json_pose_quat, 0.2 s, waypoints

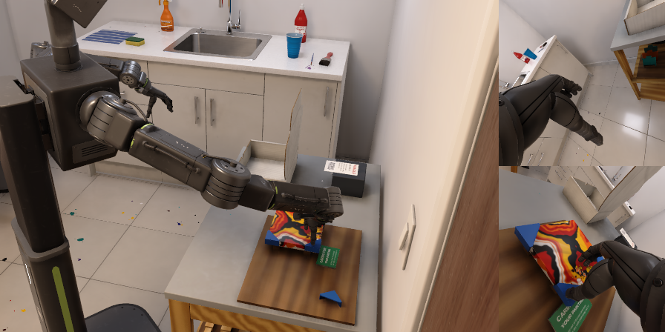R 516 -464 888, 0 0 -100, 54 84 0, 54, tips 13 6 105, 20 73 106, 5 73 105, -8 33 56, -18 33 50. L 466 352 973, 0 0 -100, -100 0 0, 81, tips 13 10 103, 18 -89 104, 3 -90 105, -11 -90 102, -24 -88 86. Base. Camera -294 -1221 1763, 52 68 -51, 80 -60 2
{"right": {"position": [0.516, -0.464, 0.888], "rotation": [0.001, 0.279, 0.960, -0.002], "gripper": 0.054, "thumb": [0.013, 0.006, 0.105], "index": [0.020, 0.073, 0.106], "middle": [0.005, 0.073, 0.105], "ring": [-0.008, 0.033, 0.056], "little": [-0.018, 0.033, 0.050]}, "left": {"position": [0.466, 0.352, 0.973], "rotation": [0.001, 0.707, -0.707, -0.001], "gripper": 0.081, "thumb": [0.013, 0.010, 0.103], "index": [0.018, -0.089, 0.104], "middle": [0.003, -0.090, 0.105], "ring": [-0.011, -0.090, 0.102], "little": [-0.024, -0.088, 0.086]}, "base": [0.000, 0.000, 0.000]}

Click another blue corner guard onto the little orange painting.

{"right": {"position": [0.514, -0.452, 0.873], "rotation": [0.000, 0.181, 0.983, -0.002], "little": [-0.017, 0.033, 0.050]}, "left": {"rotation": [0.001, 0.707, -0.707, 0.000]}, "base": [0.000, 0.000, 0.001]}
